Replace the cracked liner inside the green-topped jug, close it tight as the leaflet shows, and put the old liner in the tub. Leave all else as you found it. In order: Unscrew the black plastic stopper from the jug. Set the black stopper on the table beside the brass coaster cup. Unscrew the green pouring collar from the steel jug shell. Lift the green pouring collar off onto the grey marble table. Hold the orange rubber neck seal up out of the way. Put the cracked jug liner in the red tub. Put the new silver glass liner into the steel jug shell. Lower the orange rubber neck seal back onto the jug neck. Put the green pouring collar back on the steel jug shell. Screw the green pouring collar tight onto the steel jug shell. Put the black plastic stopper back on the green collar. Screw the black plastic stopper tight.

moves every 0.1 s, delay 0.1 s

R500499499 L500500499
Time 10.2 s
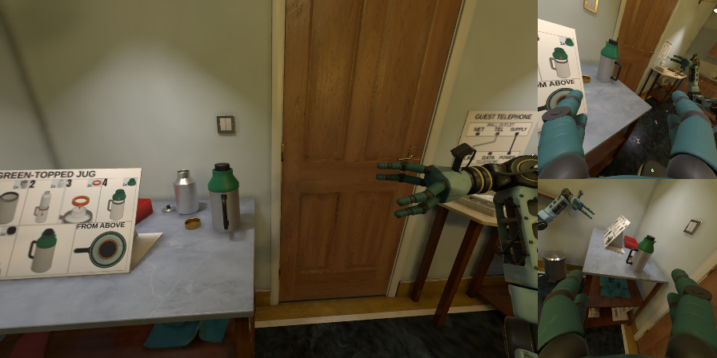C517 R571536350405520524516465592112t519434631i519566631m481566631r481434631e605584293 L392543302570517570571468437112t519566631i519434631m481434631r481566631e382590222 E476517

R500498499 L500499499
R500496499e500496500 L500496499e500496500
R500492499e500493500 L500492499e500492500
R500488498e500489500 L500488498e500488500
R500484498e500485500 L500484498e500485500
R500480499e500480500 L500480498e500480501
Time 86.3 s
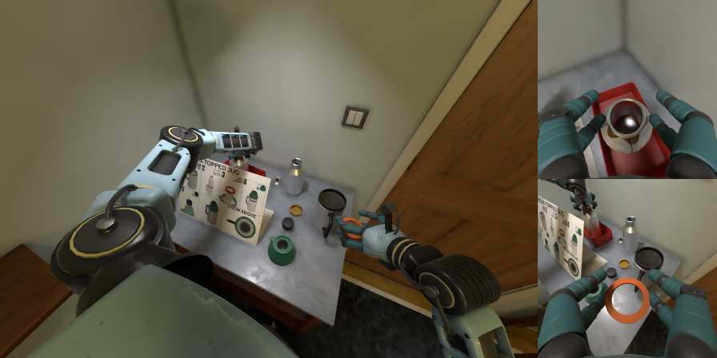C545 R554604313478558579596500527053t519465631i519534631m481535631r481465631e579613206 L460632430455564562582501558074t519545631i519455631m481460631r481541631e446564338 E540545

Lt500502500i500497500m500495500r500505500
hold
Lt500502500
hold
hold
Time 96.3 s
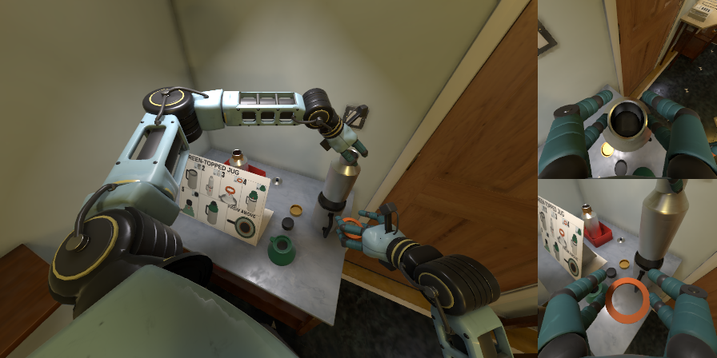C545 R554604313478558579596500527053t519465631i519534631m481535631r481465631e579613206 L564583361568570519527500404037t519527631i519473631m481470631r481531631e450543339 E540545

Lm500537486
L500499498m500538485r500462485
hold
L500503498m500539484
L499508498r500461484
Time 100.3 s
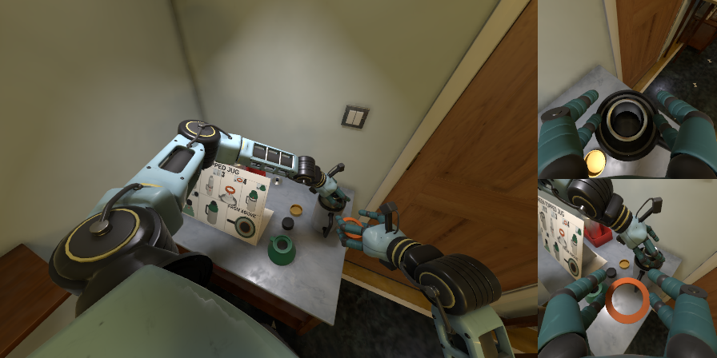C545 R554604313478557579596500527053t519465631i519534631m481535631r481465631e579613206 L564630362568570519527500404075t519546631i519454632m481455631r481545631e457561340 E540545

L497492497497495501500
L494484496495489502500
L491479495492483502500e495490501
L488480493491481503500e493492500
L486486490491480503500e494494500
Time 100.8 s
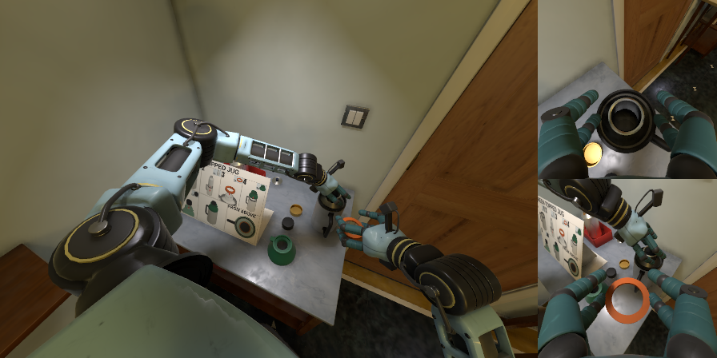C545 R554604313478558579596500527053t519465631i519534631m481535631r481465631e579613206 L562626361565573522537496407075t519546631i519454632m481454631r481546631e455559340 E540545

L483494488490479504500
L481503486490479503500
L480508485490479503500
L479512484490479504500
L479513483490479504500
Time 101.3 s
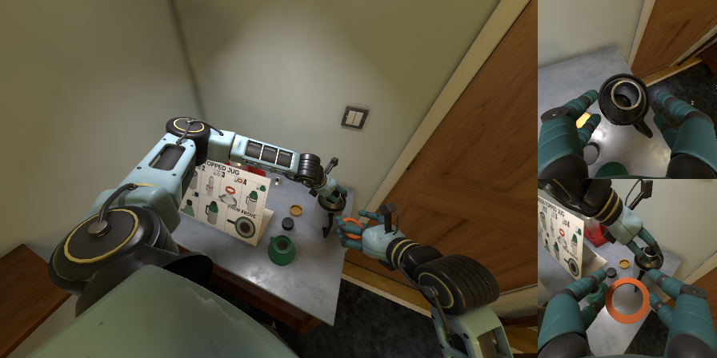C545 R554604313478557579596500527053t519465631i519534631m481535631r481465631e579613206 L555625357554579529564485424075t519546631i519454632m481454631r481546631e452559340 E540545

L479513482490479504500
R500500500 L479513483490479504500
R501502506 L478514483490479504500
R502504514 L479514484490479504500
R503506520 L479515484490479503500
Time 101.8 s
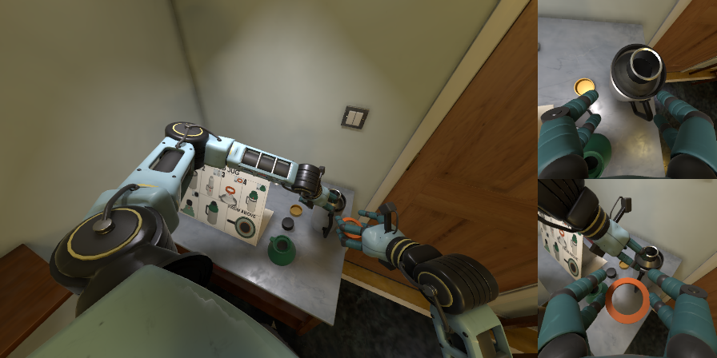C545 R554604314478557579596500527053t519465631i519534631m481535631r481465631e579613207 L545631350539586532585479451075t519546631i519454632m481454631r481546631e450562339 E540545

R504507524 L479515484490479503500
R505508528 L479515484490479504500e500503500
R506509531 L479515484490479504500
R506509533 L480515484490479504500
R506510533e494493525 L480516484490479504500
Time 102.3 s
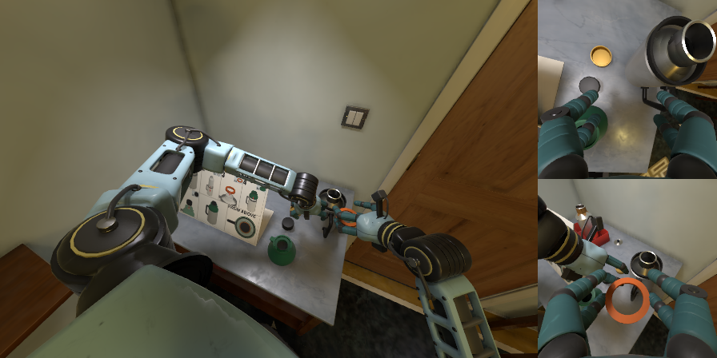C545 R556608325478558579596500527053t519465631i519534631m481535631r481465631e578611215 L536638343526592529596479483075t519546631i519454632m481454631r481546631e450564339 E540545

R506510533e493492525 L480516484490479504500
R506510534e493491525 L479516485490479504500
R506509534e494489526 L480516485490479503500
R506509534 L480517485490479503500
R506509533 L481517485490480503500
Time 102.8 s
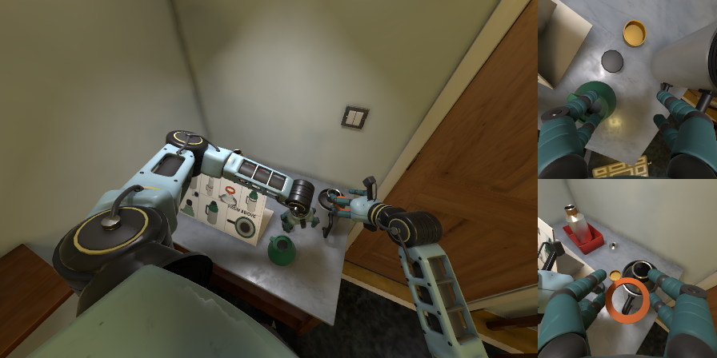C545 R559612341478558579596500527053t519465631i519534631m481535631r481465631e576608226 L526645337513597520597484518075t519546631i519454632m481454631r481546631e448567338 E540545

R506510533 L480517485490480504500
R506509530 L480516485490479504500
R505508527 L480517485490479504500
R505506524 L481516486491480503500
R504505521 L483514487492482503500
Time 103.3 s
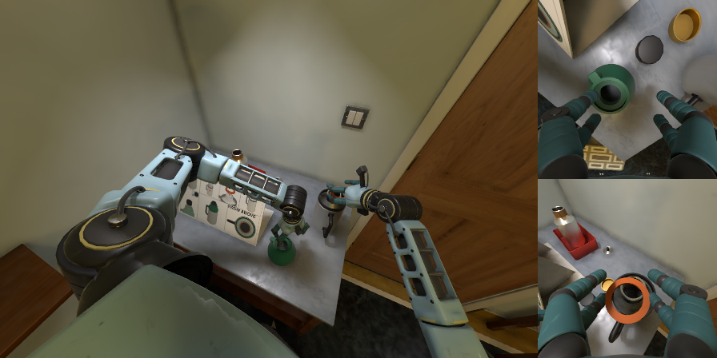C545 R561617355478558579596500527053t519465631i519534631m481535631r481465631e574601237 L518653331503600508587493549075t519546631i519454632m481454631r481546631e445570337 E540545

R503503513 L488509491494488502500
hold
R501500500
hold
hold
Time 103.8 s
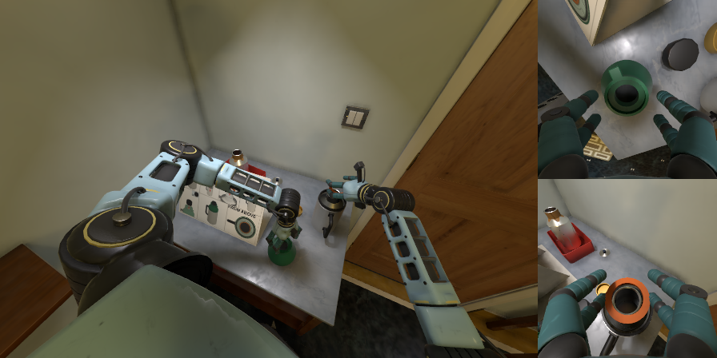C545 R562618361478558579596500527053t519465631i519534631m481535631r481465631e572597241 L513657327500600500578500563075t519546631i519454632m481454631r481546631e443572336 E540545

hold
hold
hold
hold
L500500499
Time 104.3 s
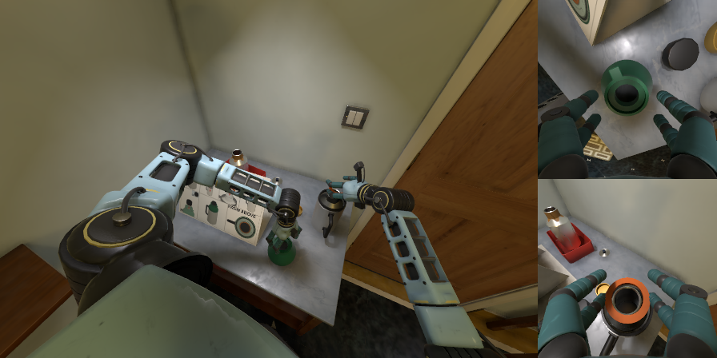C545 R562619361478558579596500527053t519465631i519534631m481535631r481465631e572597241 L513657327500600500578500563075t519546631i519454632m481454631r481546631e443572336 E540545

hold
hold
hold
R499506501 L499506498500496500500
R498512503 L499512498500492500500
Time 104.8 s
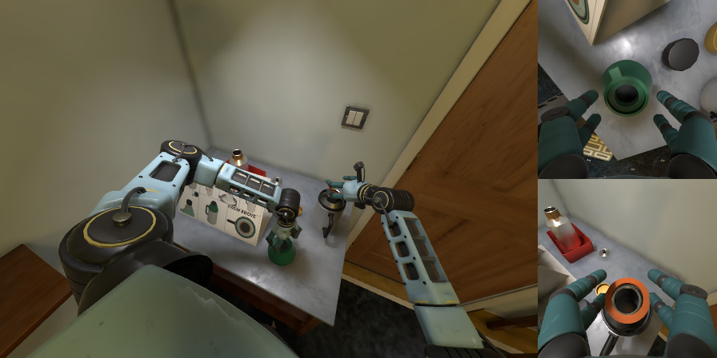C545 R562619361478558579596500527053t519465631i519534631m481535631r481465631e572597241 L513657328500600500578500563075t519546631i519454632m481454631r481546631e443572336 E540545

R497516503 L499517499500491500500
R498515501 L499518500501493500500
R500512500 L499518499501496500500
R500508498 L500516498t500494500i500505500m500506500r500495500
R500506498 L500511498t500488500i500511500m500512500r500489500
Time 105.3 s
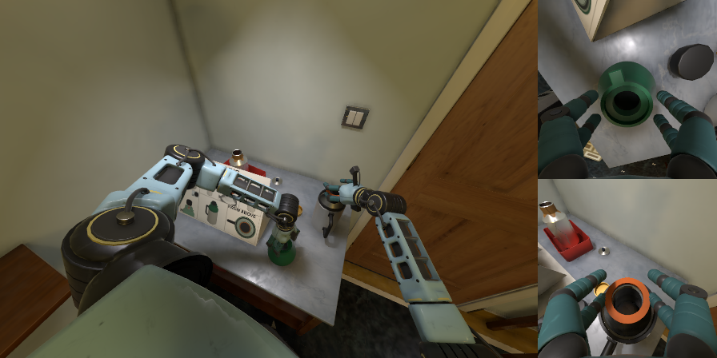C545 R561625363478558579596500527053t519465631i519534631m481535631r481465631e571597242 L513664328500600500571500570075t519546631i519454632m481454631r481546631e445575335 E540545

R500505498t500494500i500506500m500466490r500535490 Lt500488500m500512500r500489500
Rt500490500i500511500m500471493r500530493 Lt500494500i500511500m500510500r500489500
Ri500510500m500473494r500528494 Lt500501500i500499500m500499500r500500499
R500500498m500474494r500526494 Lt500490499i500514498m500515498r500487498
Rm500476495r500525495 L500500499t500480496i500529493m500529493r500472493
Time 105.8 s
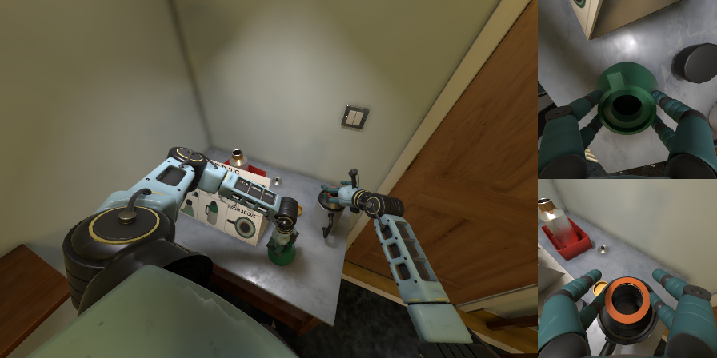C545 R561627363478558579596500527068t519457631i519542631m481535631r481465631e570597242 L513667328500600500571500570060t519538631i519461632m481462631r481537631e445576335 E540545

Rt500499500m500477495r500523495 Lt500472493i500540487m500540487r500461488
Rm500479496r500521496
Rm500481497r500519497
Rm500483497r500517497
Rm500484498r500516498
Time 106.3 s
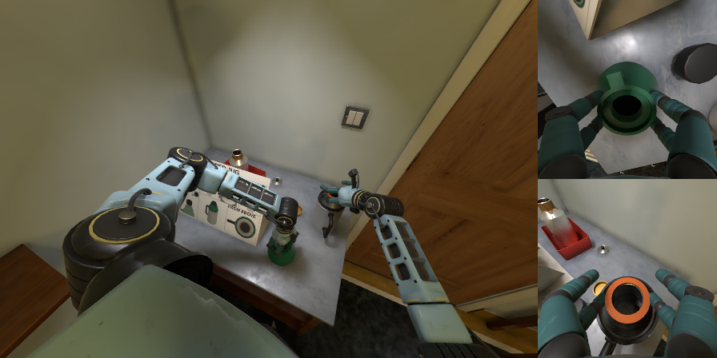C545 R561627363478558579596500527073t519455631i519545631m481536631r481465631e570597242 L513667328500600500571500570056t519535631i519463631m481463631r481535631e445576335 E540545

Rm500486498r500514498
Rm500488498r500512498
Rm500489498r500510499
Rm500491499r500509499
Rm500492499r500507499
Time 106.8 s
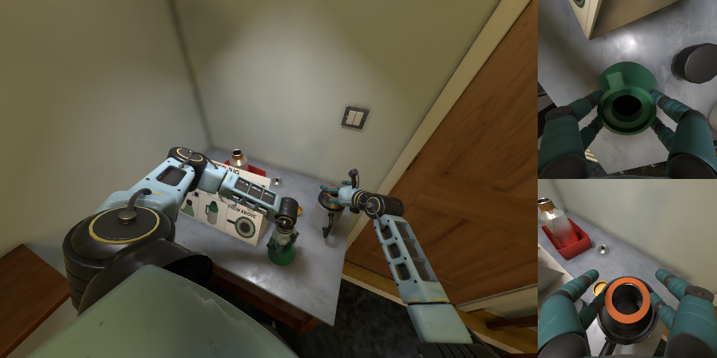C545 R561627363478558579596500527073t519455631i519545631m481536631r481464631e570597242 L513667328500600500571500570056t519535631i519463631m481463631r481535631e445576335 E540545

Rm500494499r500505499
Rm500496499r500503499
Rm500497500r500502500
Rm500499500r500501500
Rm500501500r500499500
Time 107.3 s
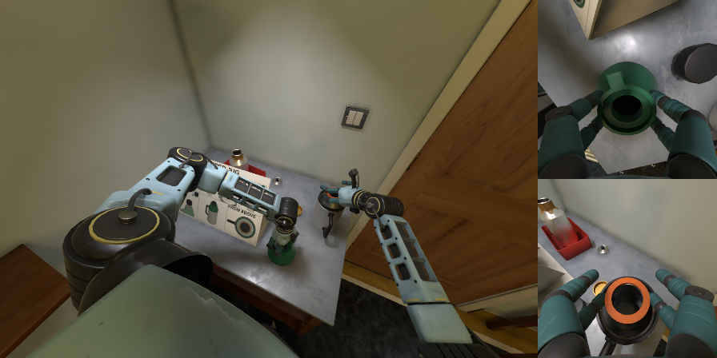C545 R561627363478558579596500527073t519455631i519545631m481537631r481463631e570597242 L513667328500600500571500570056t519535631i519463631m481463631r481535631e445576335 E540545

Rm500502500r500498500
Rm500503500r500497500
Rm500505500r500496500
Rm500506500r500494500
hold
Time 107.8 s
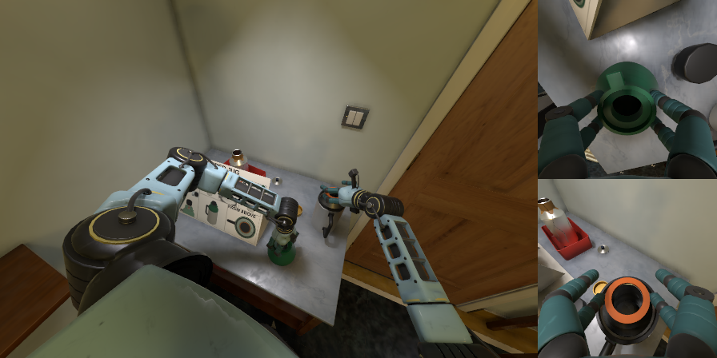C545 R561627363478558579596500527073t519455631i519545631m481540631r481460631e570597242 L513667328500600500571500570056t519535631i519463631m481463631r481535631e445576335 E540545

Rm500504500
Rm500502500r500498500
hold
hold
R502488492499498500500e502501498 L500487498500494500500
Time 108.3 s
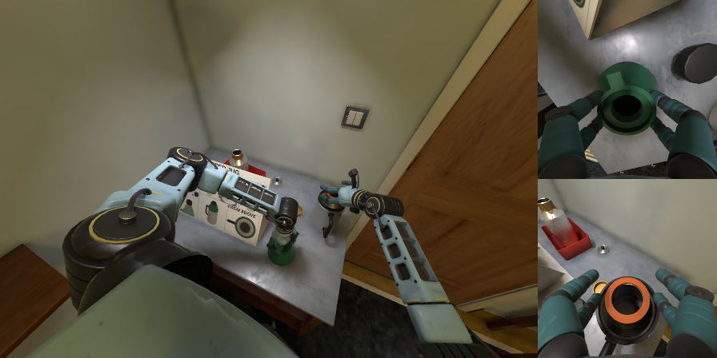C545 R561627363478558579596500527073t519455631i519545631m481545631r481456631e570597242 L513667328500600500571500570056t519535631i519463631m481463631r481535631e445576335 E540545

R503479484498497500500 L500475499500488500500
R501483467497495499500 L503462501500482500500
R498497452497494498500 L506457502500478500500e496484504
R495514442496493498500 L509454504500476500500
R493526441496493499500t500505500i500494500m500494500r500506500 L511453505500476500500
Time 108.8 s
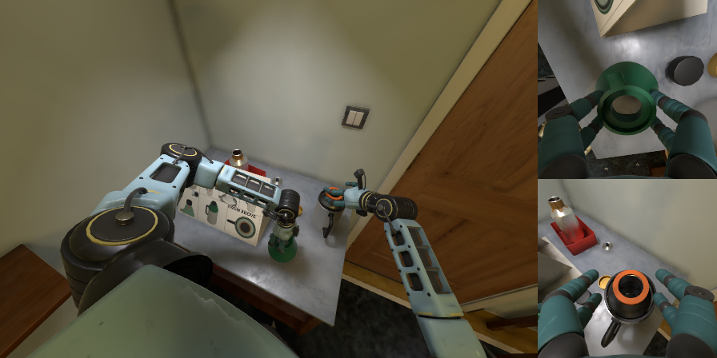C545 R562622354475560576595500531073t519455631i519545631m481545631r481455631e574602236 L513656328500600500557500582056t519535631i519463631m481463631r481535631e443572335 E540545

R492536445495493499500t500511500i500488500m500488500r500512500e506522457 L512453506500476501500
R492543452495492499500t500511500e502518462 L512454507500476501500
R494544468495493499500t500512500i500488500m500488500r500512500 L512454507500476500500
R497541483496494499500t500503499i500496499m500496499r500504499 L512455507500476500500
R499528493t500511498i500483497m500483497r500517497 L514457508500477500500
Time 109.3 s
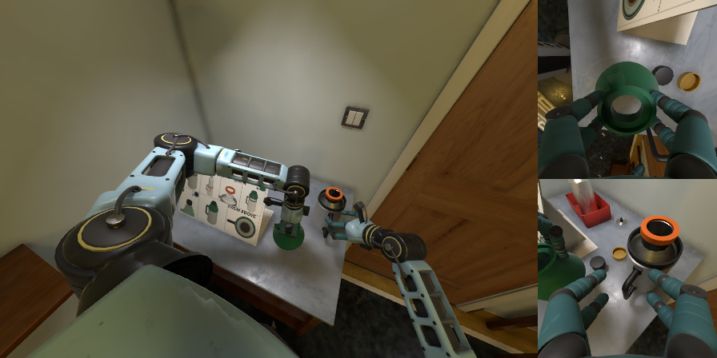C545 R559637333470565570592500540051t519466631i519534631m481534631r481466631e577611218 L518636332500600501523499597056t519535631i519463631m481463631r481535631e443566337 E540545

Rt500503499i500495499m500495499r500505499 L515460509500477500500
Rt500512498i500482496m500482496r500518496 L518464510500477500500
Rt500499501i500502501m500502501r500499501 L519467511500476500500
Rt500499501i500504501m500504501r500496501 L522470513500476500500i501538487m501539487r501463488
Ri500508502m500508502r500492502 L524474514500476500500i501538487m501539487r501463488
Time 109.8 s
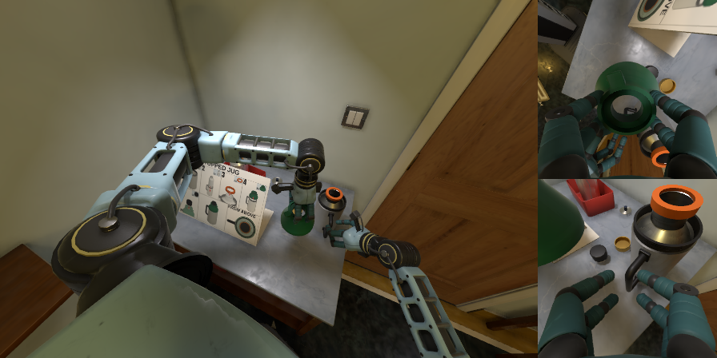C545 R558644331468567567590500543026t519477630i519519629m481519629r481481629e577611217 L525620336500600500488500599056t519535631i519463631m481463631r481535631e448562339 E540545

L527478516500476500500i501538487m501539487r501463488
L529483518500476500500i501538488m501539487r501463488
L531487520501476500500i501538488m501539487r501463488e534492500
L533491521501477500500i501538488m501539487r501463488
L536495523501477499500i501538487m501539487r501463488
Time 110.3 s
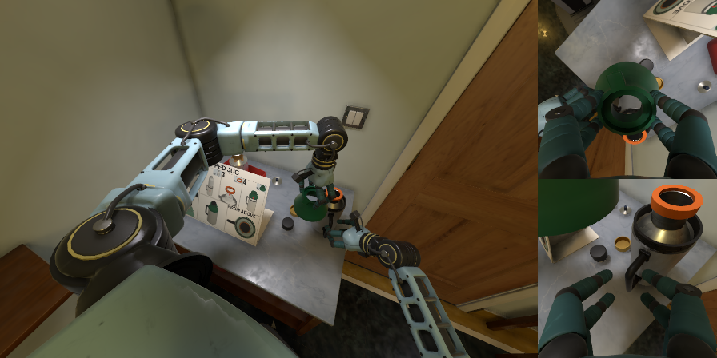C545 R558644331468567567590500543037t519473631i519527631m481527631r481473631e576611217 L537611344499600499453500588056t519535631i519463631m481464631r481535631e461559339 E540545

L538498524501477499500i501538487m501539487r501463488
L539500525501476499500i501538488m501539487r501463488
L539500525501476499500i501538488m501539487r501463488
L537500524502477499500i501538488m501539487r501463488
L533501521502480499500i502538488m502539487r502463488
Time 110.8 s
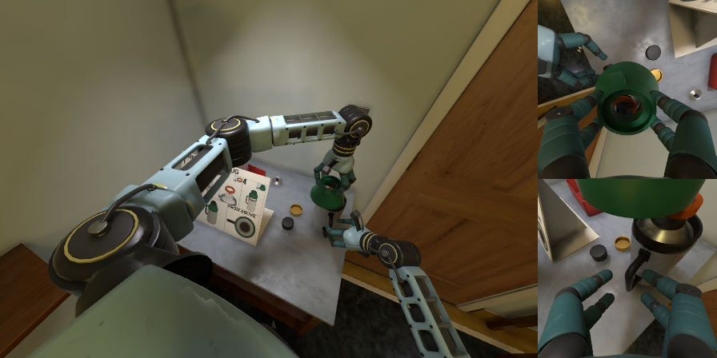C545 R558644331468567567590500543037t519473631i519527631m481527631r481473631e576611217 L553609355499600499425500566056t519535631i519463631m481464631r481535631e479557336 E540545

L522504514502487499500i502538488m502539487r502463488
L510508506i502538488m502539487r502463488
L502513501i502538488m502539487r502463488
L499517499501500500500t499475494i502538488m502539487r502463488
L498519499i502538488m502539487r502463488
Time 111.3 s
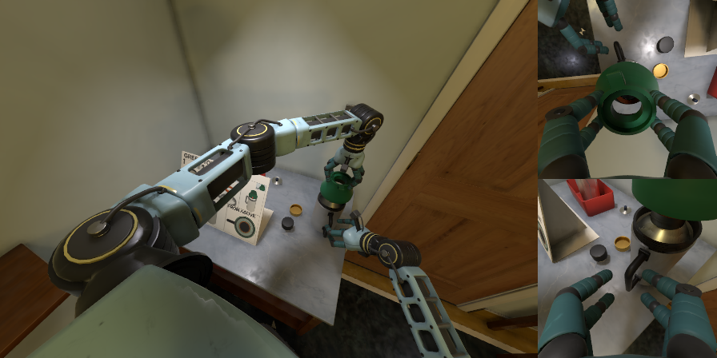C545 R558644331468567567590500543037t519473631i519527631m481527631r481473631e576611217 L562612361500600500414500551056t519535631i519463631m481464631r481535631e491557331 E540545

L499518499i502538488m502539487r502463488
L499512499i502538488m502539487r502463488
Li502538488m502539487r502463488
L499501499i502538488m502539487r502463488
Li502538488m502539487r502463488
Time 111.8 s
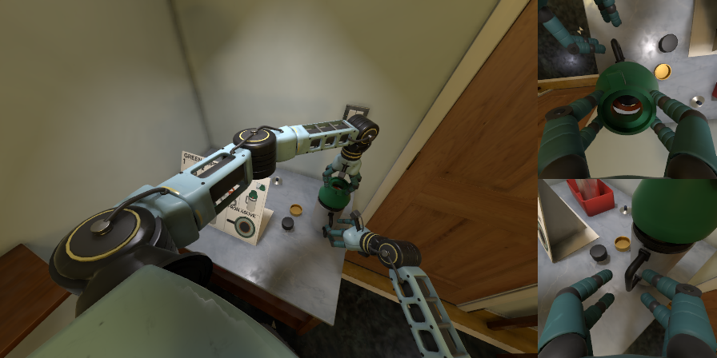C545 R558644331468567567590500543037t519473631i519527631m481527631r481473631e576611217 L562618361500600500414500551056t519535631i519463631m481464631r481535631e491560330 E540545

Li502538488m502539487r502463488
L499499498i502538488m502539487r502463488
Li502538488m502539487r502463488
Li502538488m502539487r502463488
Li502538488m502539487r502463488
